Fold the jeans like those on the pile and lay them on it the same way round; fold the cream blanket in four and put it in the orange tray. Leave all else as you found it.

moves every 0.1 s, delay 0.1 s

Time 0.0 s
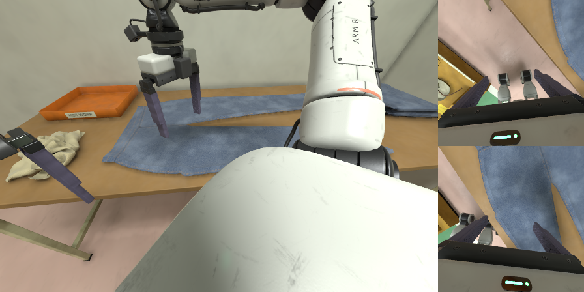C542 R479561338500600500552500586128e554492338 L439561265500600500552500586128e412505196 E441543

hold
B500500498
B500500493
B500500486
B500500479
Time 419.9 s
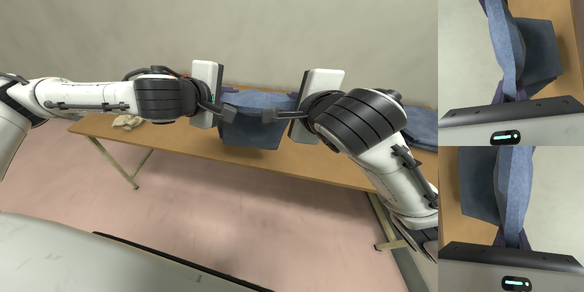C548 R556557342516542589508409541018e601574264 L517557350549540577487591461015e410538308 E515548

hold
hold
hold
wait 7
B503500498
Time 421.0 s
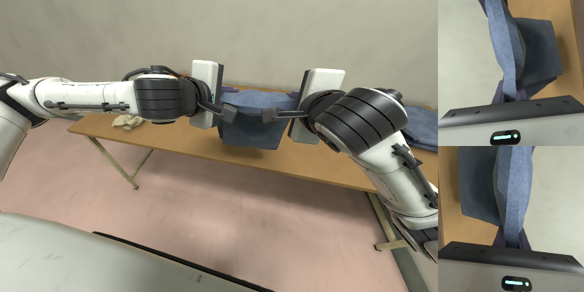C548 R556557342516542589508409541018e601574263 L517557350549540577487591461015e410538308 E515548

B514500492
B530500483
B543499475
L502502503 B548499472
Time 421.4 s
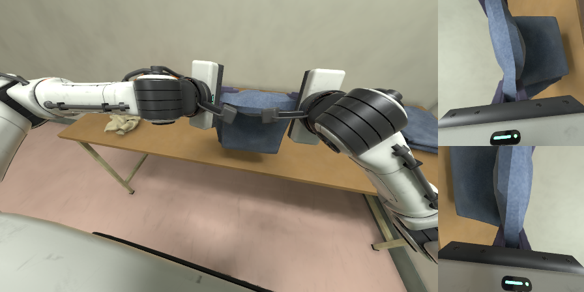C548 R556556342516542589508409541018e602574264 L517557350549540577487591461015e410538309 E515548

B544499474
B533499480
B517499490
L498497497 B504500495
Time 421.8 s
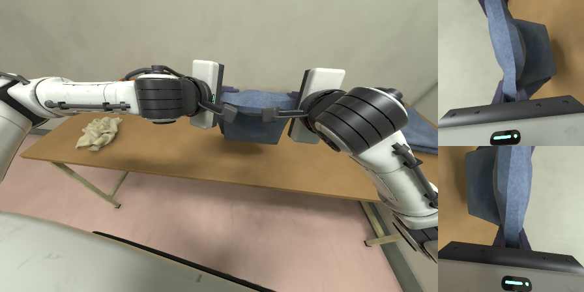C548 R556557342516543589508410542018e601574263 L517557350549541577487591460015e410538308 E515548

R498497496 B499500493
L499498498 B499500485
B501500477
L502500500 B503500469
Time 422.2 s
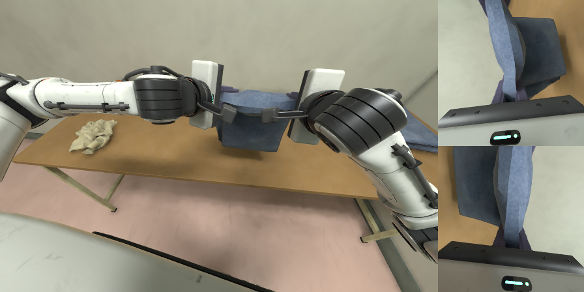C548 R556557342516542589508409542018e601574264 L517557350549540577487591461015e410538308 E515548

R501499499 B504500462
R501499499 B505500456
L501499500 B505500450
B505500444
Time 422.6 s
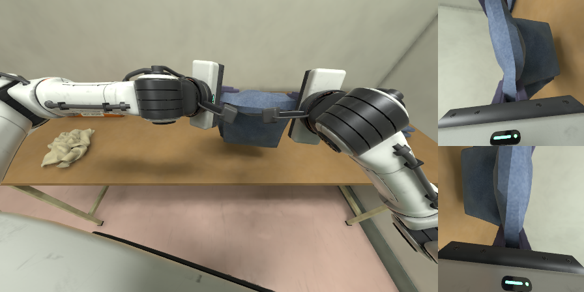C548 R556557342516542589508409542018e602574263 L517557350549540577487591461015e410538309 E515548

B505500438
B506500433
R501499499 B507499429
B507499426
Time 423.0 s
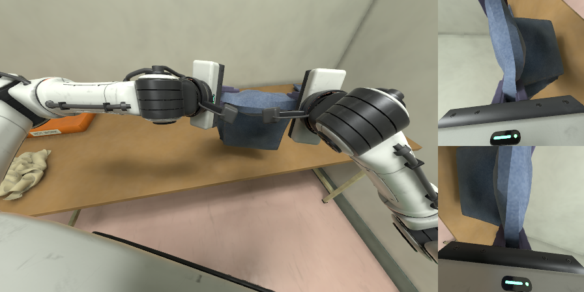C548 R556556342516542589508409542017e602574263 L518557350549541577487591460015e411538309 E515548

B507499423
L501498499 B507500420
B507500418
L500499500500501500500 B507499417
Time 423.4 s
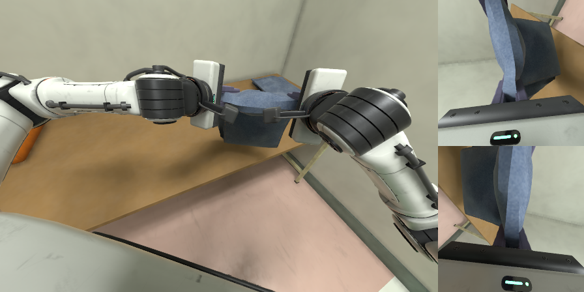C548 R556556342516542589508409542017e602574263 L518557350549540577487591461015e411538309 E515548

B507499417
B507499417
B507500418
B507500419
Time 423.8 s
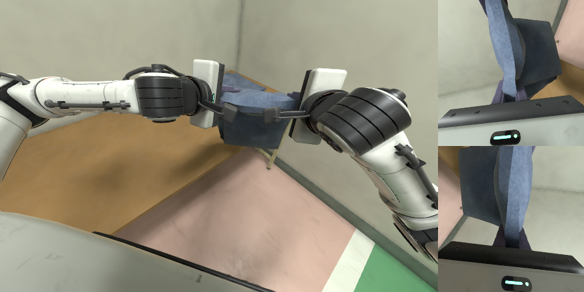C548 R556557342516542589508409542017e602574263 L518557350550541576487591460015e410538308 E515548

B507500422
B507499425
B506499428
B506499432
